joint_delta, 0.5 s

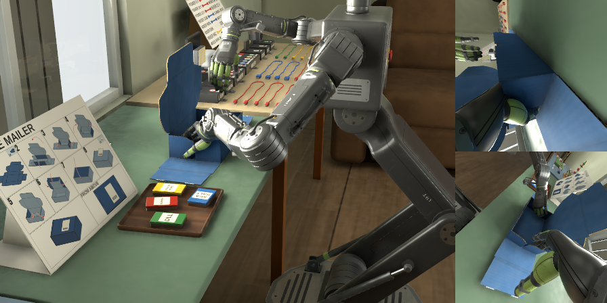R joints 67 50 -57 102 96 -84 -38, 445 -190 162, -1 -14 -99, 8 99 -14, 96, tips 15 -13 123, 21 107 124, 4 104 126, -12 100 123, -28 100 105. L joints 36 51 -61 113 41 -34 -46, 486 127 20, 73 3 -69, 1 100 5, 0, tips 16 -40 124, 20 -53 125, 4 -52 125, -12 -50 120, -27 -49 109. Torso joints 357. Base. Camera -142 1770 727, 27 -89 -37, -96 -29 -1

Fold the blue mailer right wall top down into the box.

R360587596379721551198474t500515501i500480502m500484500r500489499l500492504 L460509504483469580498500t503471486i500515494m501505497r499501500l500500500 T499
